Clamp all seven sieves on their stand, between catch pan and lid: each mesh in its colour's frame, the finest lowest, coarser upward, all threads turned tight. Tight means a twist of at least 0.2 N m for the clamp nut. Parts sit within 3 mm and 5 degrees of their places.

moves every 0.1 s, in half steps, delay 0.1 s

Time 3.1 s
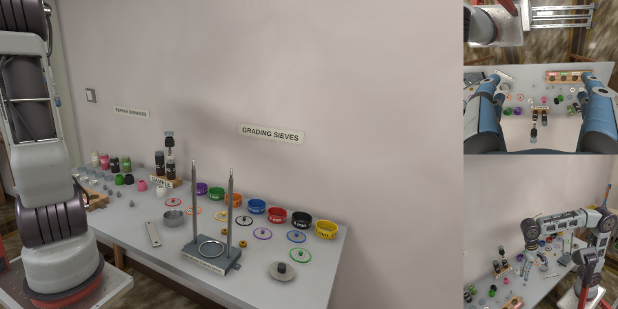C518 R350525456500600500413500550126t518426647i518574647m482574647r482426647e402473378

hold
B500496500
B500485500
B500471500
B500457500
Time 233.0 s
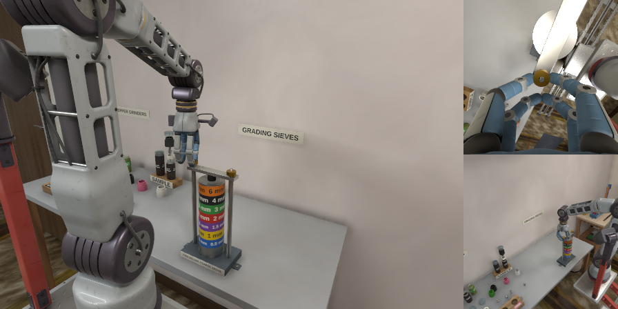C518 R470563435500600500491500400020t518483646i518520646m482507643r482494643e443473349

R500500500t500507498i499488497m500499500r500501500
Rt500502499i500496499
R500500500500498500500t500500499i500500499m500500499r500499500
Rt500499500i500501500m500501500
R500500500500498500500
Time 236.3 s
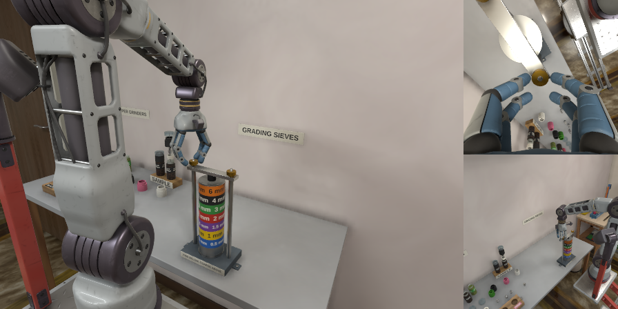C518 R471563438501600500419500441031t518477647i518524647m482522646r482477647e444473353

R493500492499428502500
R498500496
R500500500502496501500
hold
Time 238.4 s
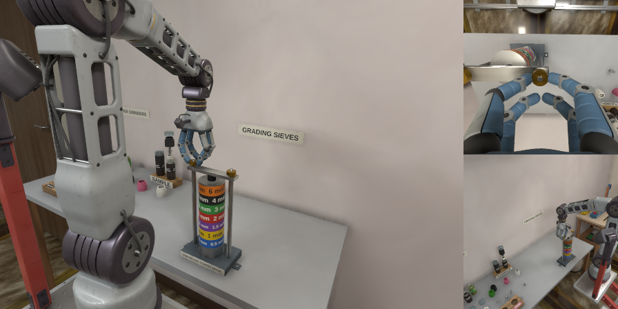C518 R477562438500600500417500555021t518481647i518518647m482510644r482490644e444473354

R507500483500618500500i500496499r500497501
R503500483500618500500t500509497i500492497m500497499r500503499
R499500481500620500500t501511496i500488496m500493498r500507497
R497500482500620500500t501512496i500486495m500492497r500508497
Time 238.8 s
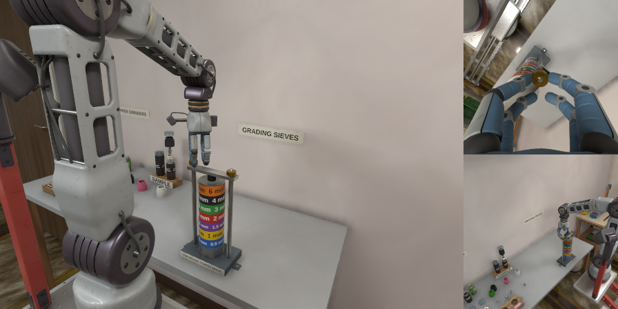C518 R479562434500600500488500599022t518481647i518518647m482514645r482487645e443473352

R491498483500620500500t501511496i500487495m500495498r500505498
R487498486500620500500t500509497i500489496m500499500r500501500
R485498489500618500500t500507497i500491497m500503501r500497501
R483500490500618500500t500506498i500493498m500505502r500495502
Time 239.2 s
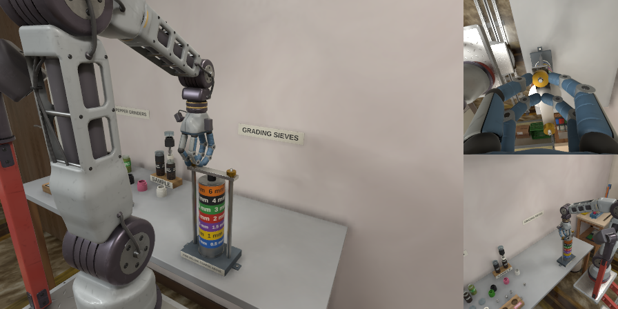C518 R477563431500600500568500573021t518482647i518519647m482508643r482493643e441473348

R481500493500620500500t500505498i500494498m500506502r500494502
R480498498500620500500i500493498m500504501r500496501
R480498502500618500500t500506498i500490497m500499500r500500499
R483500506500618500500t501508497i500486495m500495498r500505498
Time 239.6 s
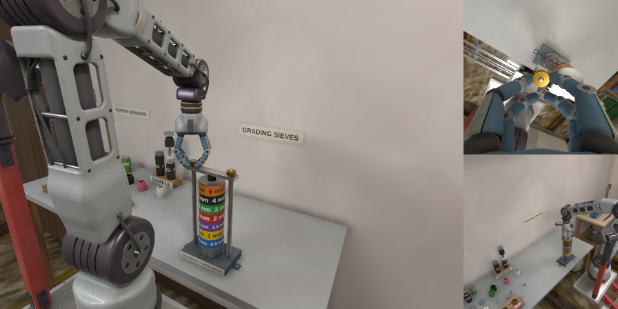C518 R474563429500600500600500495022t518482646i518520647m482513645r482488645e441473346

R483500509500620500500t501510496i499483494m500492497r500508497
R486498513500620500500t500510497r500506498
R489498515500618500500t500509497i499485495m500498499r500503499
R493500517500618500500t500508498i499487496m500501501r500499501
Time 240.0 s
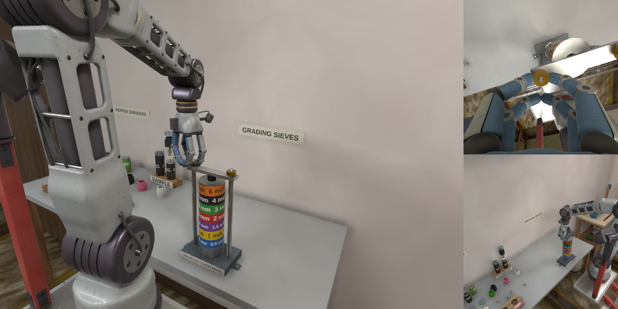C518 R471563431500600500561500421021t519483646i518519647m482507642r482493642e441473346

R494500518500612500500t500506498i500489497m500503502r500497502
R496500511500572500500t500505498i500492497m500505502r500495502
R498500503500528500500t500504499i500493498m500506502r500494502
Rt500503499i500494498m500506501r500494501
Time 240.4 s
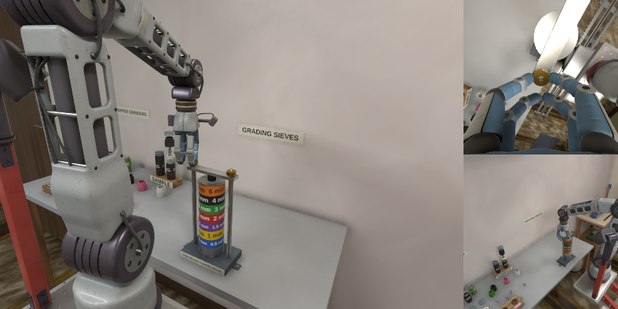C518 R470563434500600500493500400021t519482647i518520647m482510644r482491644e442473349

Rt500503499i500495498r500495501
Rt500502499i500496499r500498500
Rt500501500i500499500m500499500r500501500
Rt499500500i500500501m500498500r500503500
R500500500500498500500t500499500i500501500r500502500
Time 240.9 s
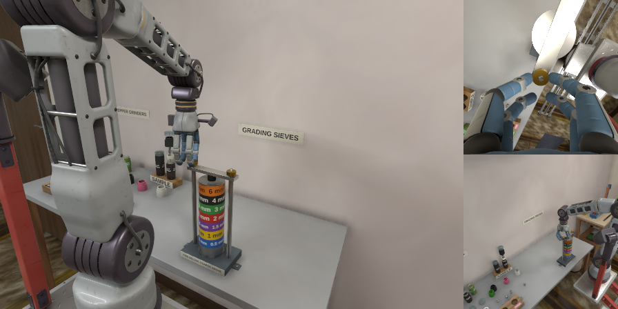C518 R469563434500600500490500400023t519481647i518520647m482516645r482485645e442473349

R500500500500496500500m500500499r500500499
R501500498500488500500t500499500i500501499m500501500r500498500
R500500496500472500500t500497500i500503499m500504500r500496500
R502500489500436500500t500496500i500504500m500504501r500496501
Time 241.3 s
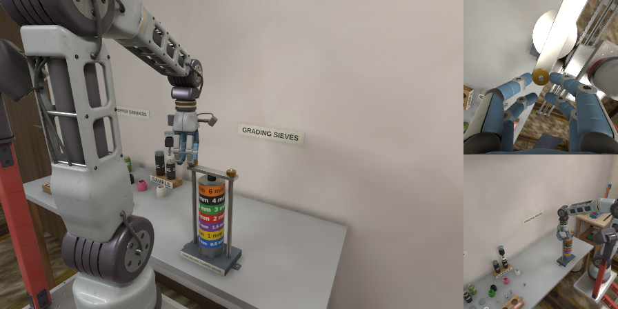C518 R469563434500600500494500400026t519480647i518522647m482514645r482486644e442473349

R505500484500400500500i500502500m500505501r500495501
R507500483500382500500t500499500m500505501r500495501
R511500485500380500500i500499500m500504501r500495501
R514500487502378501500m500503501r500496501
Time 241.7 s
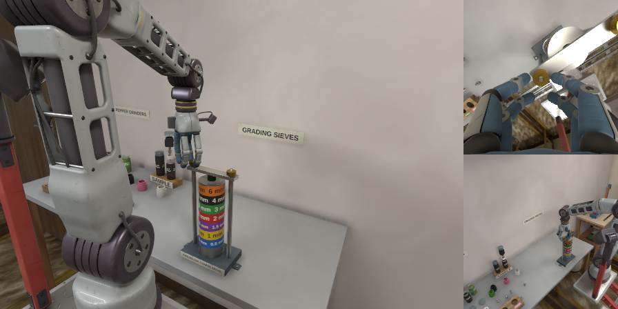C518 R470563432500600500554500416032t519476647i518524647m482519646r482481645e442473346

R515500490502378501500
R517500494500378500500
R519500499500378500500m500501500
R519500504500378500500
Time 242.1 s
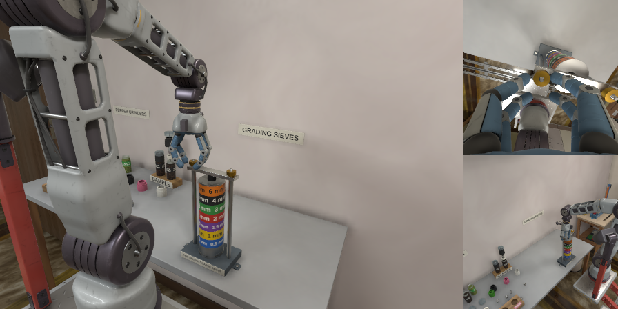C518 R473563429500600500599500489031t519476647i518524647m482522646r482478646e441473345

R517500507500380500500
R515500511500378500500
R513500514500378500500
R509500517500378500500
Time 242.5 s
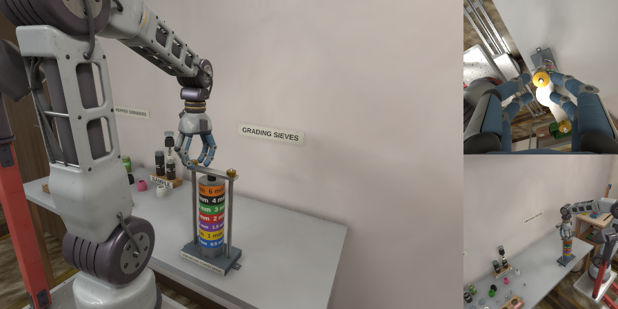C518 R477562431500600500571500570031t519476647i518523647m482523646r482478646e441473348

R506500517500380500500
R503500518500380500500
R498502520500378500500
R493502517502378501500
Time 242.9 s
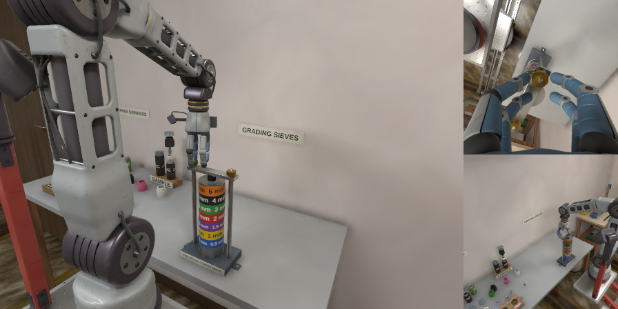C518 R478562434500600500491500600031t519476647i518523647m482523646r482477646e443473352

R489500515502378501500
R486500513500378500500
R484500512500378500500
R483500506500380500500
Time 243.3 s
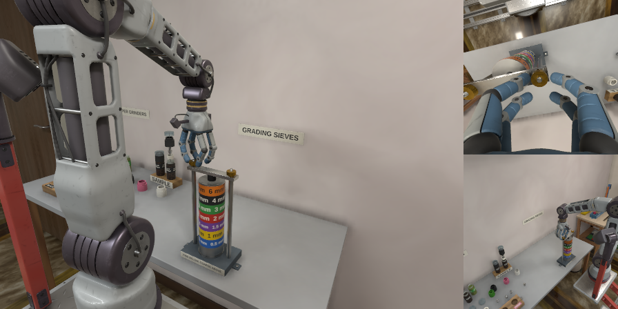C518 R476563438500600500417500556031t519476647i518523647m482523646r482477646e444473354

R481500501500380500500
R481500496500378500500
R482500494500378500500
R484500491500378500500
